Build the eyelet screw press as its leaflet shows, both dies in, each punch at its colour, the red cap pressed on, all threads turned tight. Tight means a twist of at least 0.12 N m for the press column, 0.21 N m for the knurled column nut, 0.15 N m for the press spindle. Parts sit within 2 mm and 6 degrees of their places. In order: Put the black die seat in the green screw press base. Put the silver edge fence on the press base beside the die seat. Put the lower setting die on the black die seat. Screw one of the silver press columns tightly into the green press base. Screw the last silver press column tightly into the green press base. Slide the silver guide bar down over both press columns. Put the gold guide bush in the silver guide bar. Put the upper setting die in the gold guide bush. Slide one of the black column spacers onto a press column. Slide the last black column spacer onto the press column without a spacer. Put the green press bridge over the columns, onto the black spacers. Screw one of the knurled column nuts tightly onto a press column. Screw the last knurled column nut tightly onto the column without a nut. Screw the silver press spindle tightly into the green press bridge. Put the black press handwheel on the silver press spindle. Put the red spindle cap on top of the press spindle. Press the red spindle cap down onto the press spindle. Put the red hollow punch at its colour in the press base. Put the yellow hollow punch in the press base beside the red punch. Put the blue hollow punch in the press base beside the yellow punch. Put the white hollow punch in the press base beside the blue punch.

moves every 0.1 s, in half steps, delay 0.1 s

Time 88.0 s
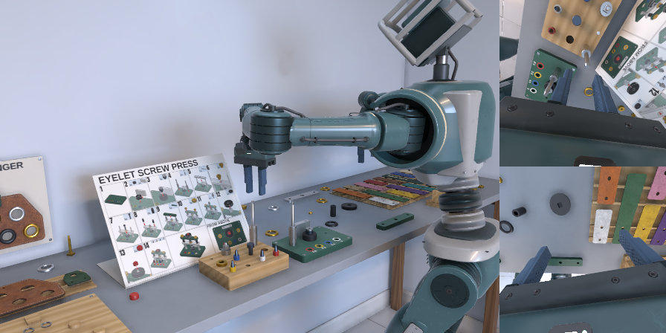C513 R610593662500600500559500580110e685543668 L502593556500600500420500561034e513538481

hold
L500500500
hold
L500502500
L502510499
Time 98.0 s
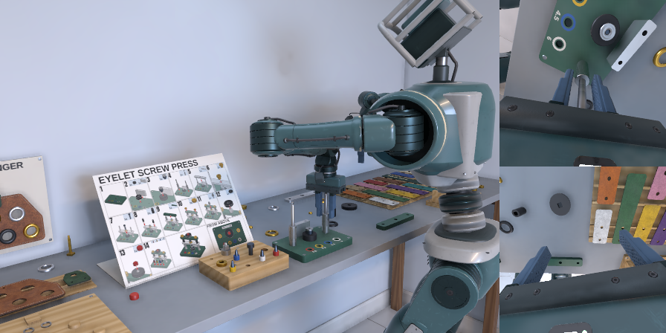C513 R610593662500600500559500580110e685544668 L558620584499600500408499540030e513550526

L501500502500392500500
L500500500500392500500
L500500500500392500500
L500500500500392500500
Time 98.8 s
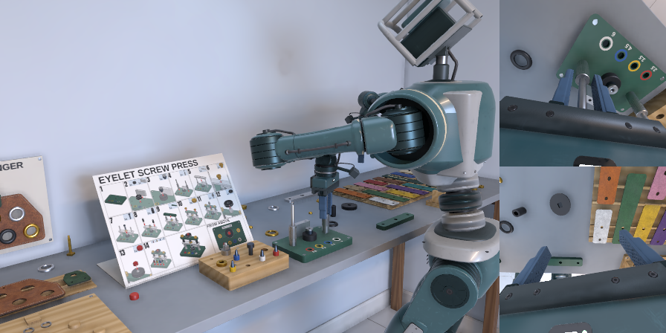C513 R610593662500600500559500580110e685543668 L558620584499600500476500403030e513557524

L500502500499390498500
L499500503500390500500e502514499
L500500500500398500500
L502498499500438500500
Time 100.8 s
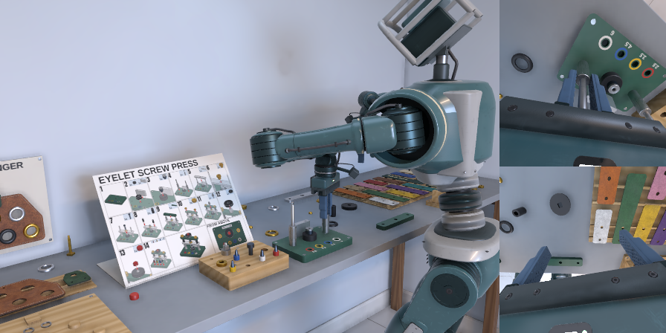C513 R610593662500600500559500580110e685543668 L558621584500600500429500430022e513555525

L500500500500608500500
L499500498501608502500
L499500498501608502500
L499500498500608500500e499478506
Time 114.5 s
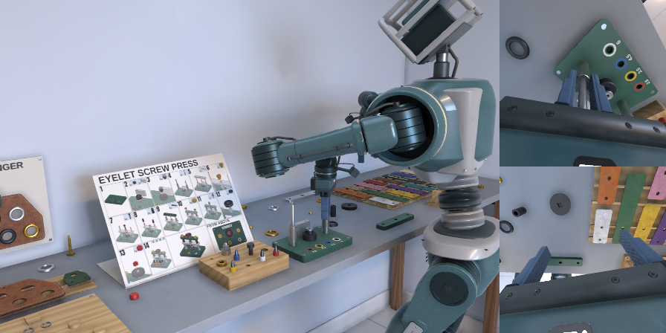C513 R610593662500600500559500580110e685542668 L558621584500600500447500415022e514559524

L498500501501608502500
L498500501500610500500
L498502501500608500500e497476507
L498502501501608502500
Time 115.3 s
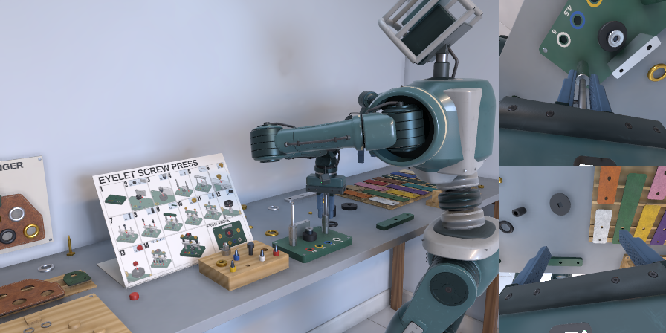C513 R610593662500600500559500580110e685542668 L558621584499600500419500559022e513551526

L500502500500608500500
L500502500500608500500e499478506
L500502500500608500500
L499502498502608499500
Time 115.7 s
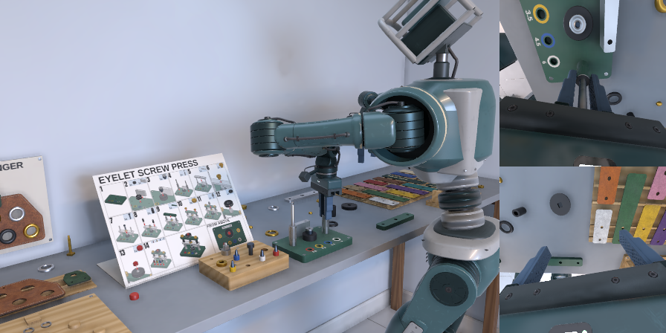C513 R610593662500600500559500580110e685542668 L558621585499600500487500599022e513547527

L499502498502610499500
L499502498500610500500
L499502498500608500500
L499502498500608500500
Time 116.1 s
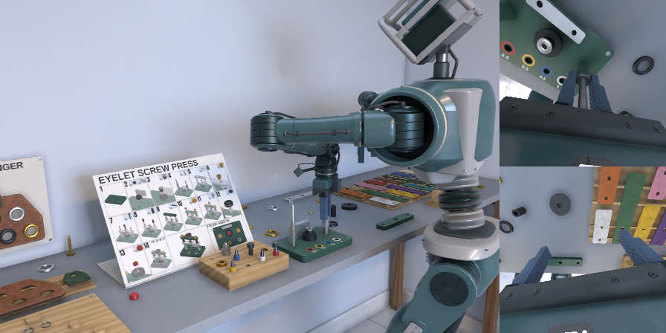C513 R610593662500600500559500580110e685542668 L558621585500600500564500577022e513545528

L499502498500608500500e503482508
L499502498500608500500
L499502498500608500500
L499502498500610500500
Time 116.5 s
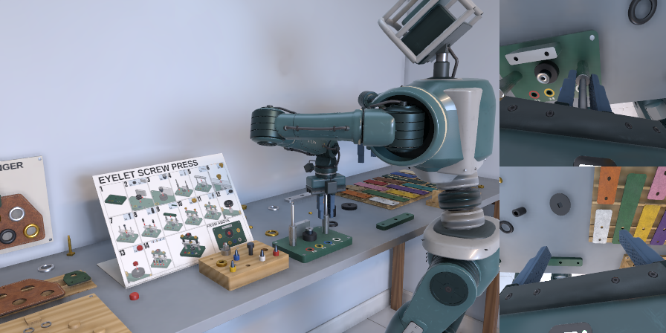C513 R610593662500600500559500580110e685542668 L558621585499600500600501507022e513541529

L499502498500586500500
L499502498500540500500
hold
hold
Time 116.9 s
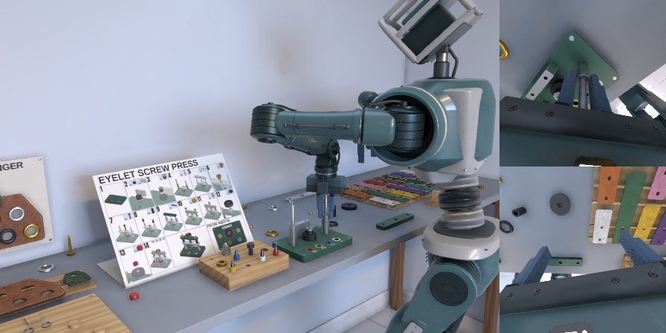C513 R610593662500600500559500580110e685542668 L558621585499600500591501459022e514540530

L499502498500454500510
L499502498500408500509
L499500498500392500500
L500498500500392500500e498504497
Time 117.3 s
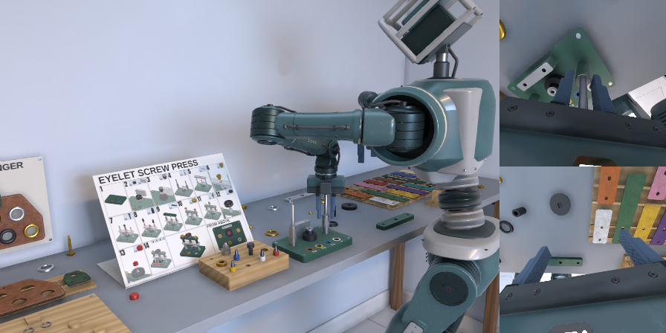C513 R610593662500600500559500580110e685542667 L558622584499600500600501501031e513543529

L500500500500392500500
L500500500500392500500
L500500500500390500500
L501500502500392500500
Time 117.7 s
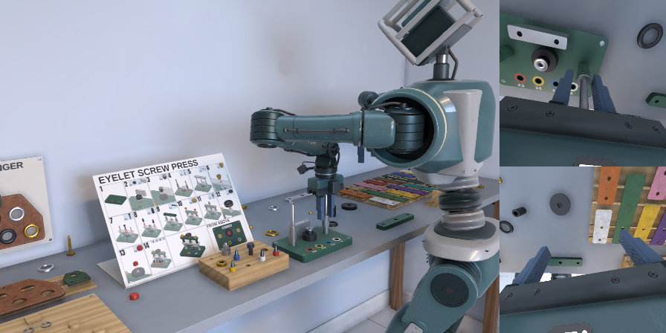C513 R610593662500600500559500580110e685543668 L558621584499600500567501574031e513545528

L501500502500392500500
L500500500500392500500
L500500500500392500500
L500500500500392500500
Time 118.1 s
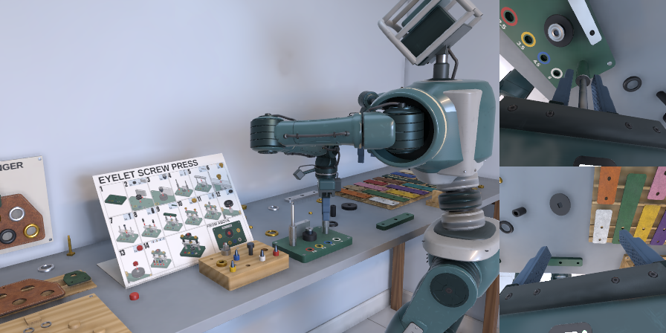C513 R610593662500600500559500580110e685543668 L558621585499600500492500600031e513548527

L500500500500392500500
L500500500500390500500
L500502500500390500500e501510497
L500500500500390500500
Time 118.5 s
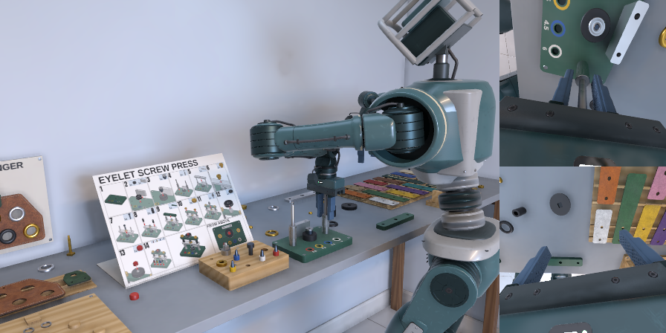C513 R610593662500600500559500580110e685543668 L558621584500600500421499561031e513551526

L500500500500392500500
L500500500500392500500
L500500500500392500500
L500500500500392500500
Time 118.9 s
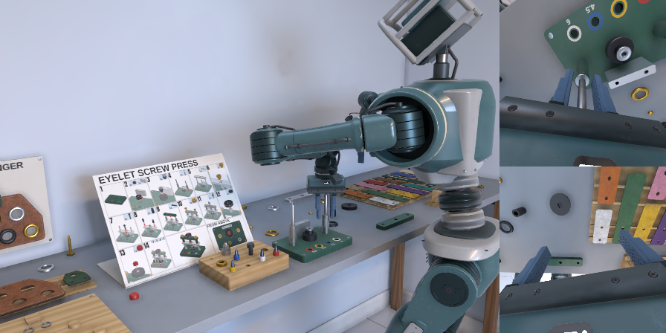C513 R610593662500600500559500580110e685542668 L558621584499600500401499484031e513555525

L501500502500392500500
L500500500500392500500
L500500500500392500500
L500500500500392500500e503512498
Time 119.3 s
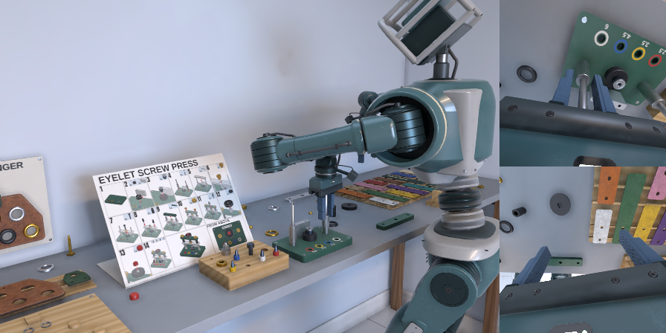C513 R610593662500600500559500580110e685542668 L558621584499600500445500417031e514560523

L500500500499392498500
L500500500500390500500
L500502500500390500500
L501500502500400500500
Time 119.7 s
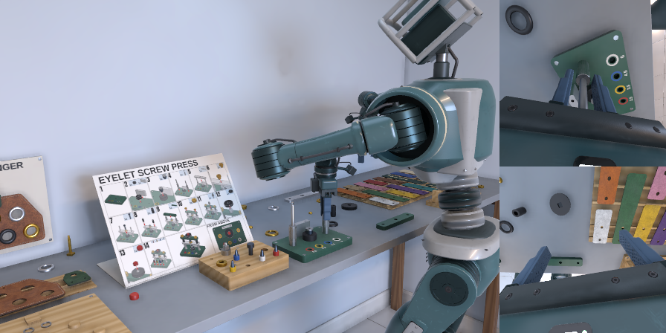C513 R610593662500600500559500580110e685542668 L558621584499600500524500403031e515564522

L500500500500438500500
L500500500500478500500
hold
hold
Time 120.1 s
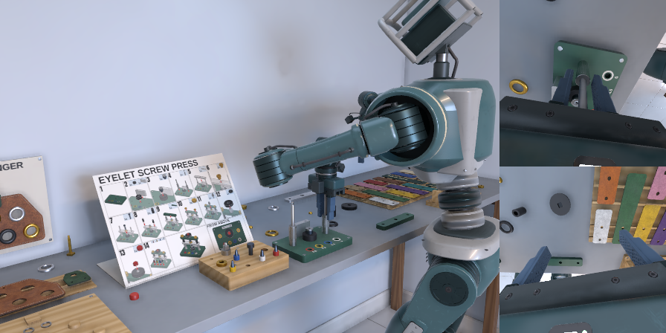C513 R610593662500600500559500580110e685542667 L558622584499600500558501419031e516566522

L500500500500500500470
hold
hold
hold
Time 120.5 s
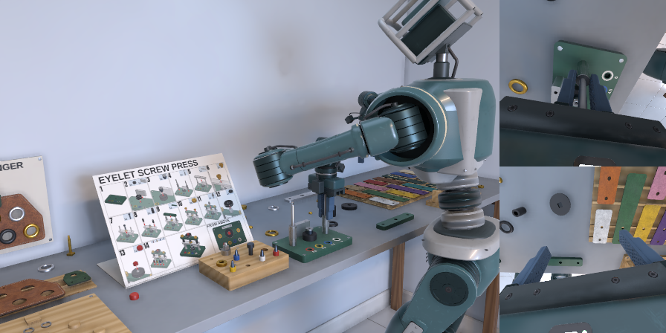C513 R610593662500600500559500580110e685542667 L558622584499600500558501419022e516566522

L498500501500524500500
L498500501500564500500
L498500501500592500500
L498500501500602500500e494474506
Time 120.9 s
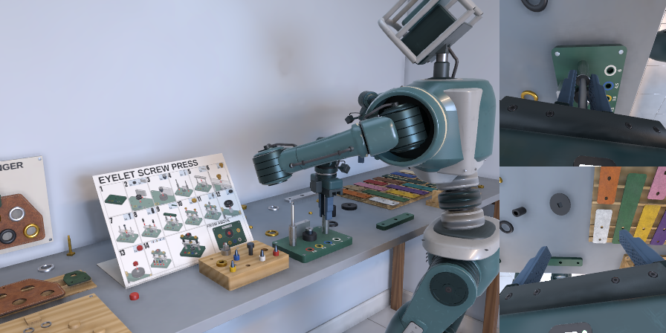C513 R610593662500600500559500580110e685542667 L558622584499600500521500402021e515564523

L498500501500604500500
L498500501500602500500
L498500501500602500500
L500500500500602500500
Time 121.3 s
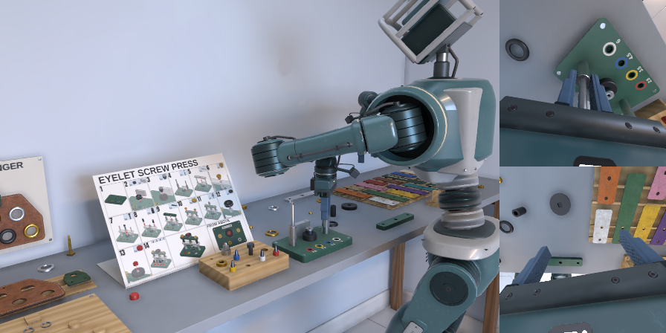C513 R610593662500600500559500580110e685542668 L558622584500600500447500415021e514560524

L500500500501602502500e497478507
L500500500500602500500
L498500501500604500500
L500500500500602500500
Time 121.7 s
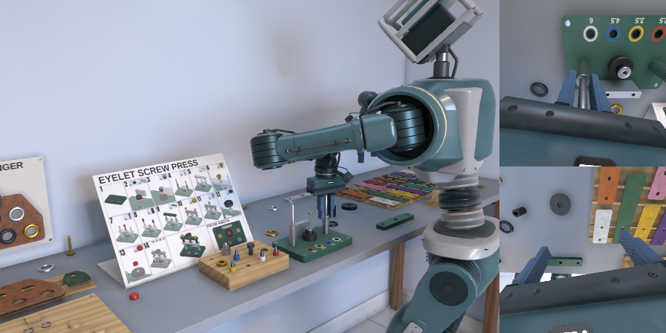C513 R610593662500600500559500580110e685542668 L558622584499600500401499487021e513555525

L500500500500602500500
L500500500500602500500e497476507
L499502498500604500500
L499502498500602500500
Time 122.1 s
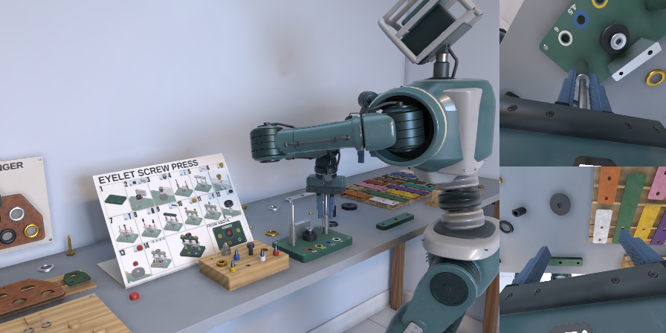C513 R610593662500600500559500580110e685542668 L558622584499600500414500552021e513551526

L499502498500602500500
L499502498500604500500
L499502498500602500500
L499502498502602499500
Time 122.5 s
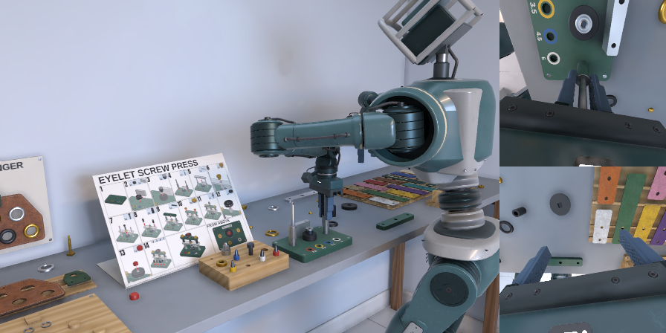C513 R610593662500600500559500580110e685542668 L558622585499600500484500599021e513548527

L499502498502602499500e499480503
L499502498500602500500
L499502498500602500500
L499502498500602500500
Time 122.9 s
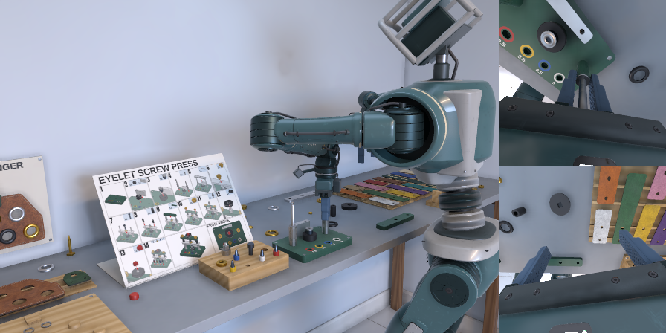C513 R610593662500600500559500580110e685543668 L558622585500600500557500582021e513545528

L499502498500602500500
L499502498500604500500
L499502498500594500500
L499500498500574500500e500484504
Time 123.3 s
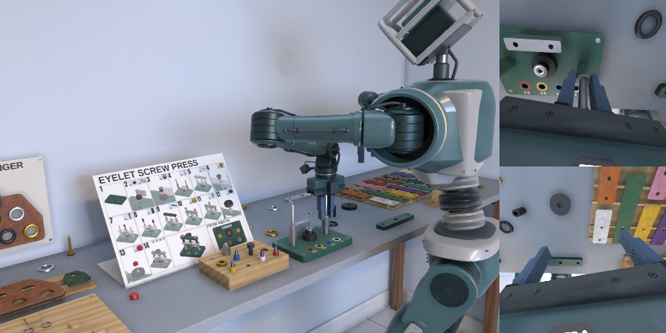C513 R610593662500600500559500580110e685543668 L558622585499600500597501525022e513543529

L499500498500560500500
L497500499500554500500
L497500499500542500500
hold
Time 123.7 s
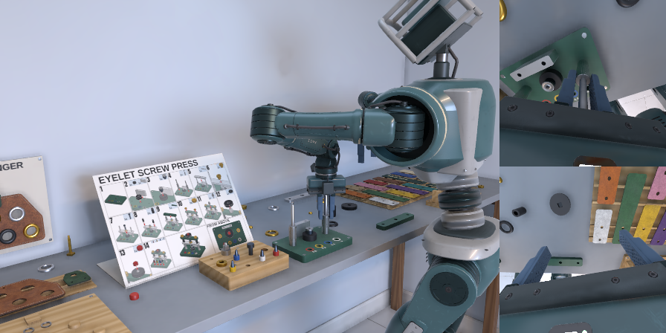C513 R610593662500600500559500580110e685542668 L558622584499600499600501491022e513541530

hold
hold
R500500500500500500460 L498502501500502500510
R500500500500500500460
R500500500500500500460
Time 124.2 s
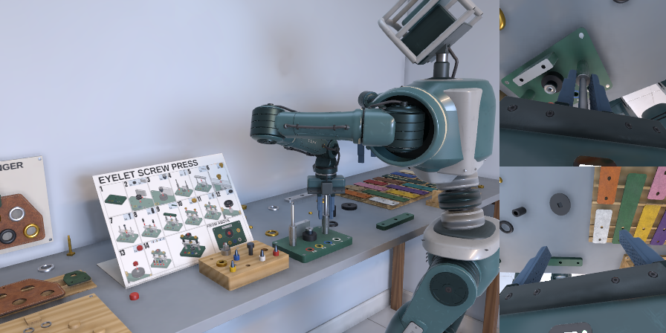C513 R610593662500600500559500580101e685542667 L558622585499600500600501490028e513541529

R500500500500500500460
R500500500500500500460
R500500500500500500468
hold
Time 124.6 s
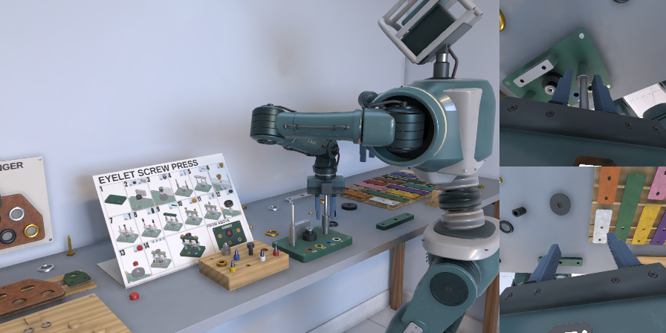C513 R610593662500600500559500580065e685542667 L558622585499600500600500490032e513541530

hold
hold
hold
R493504504500504500500 L500488500
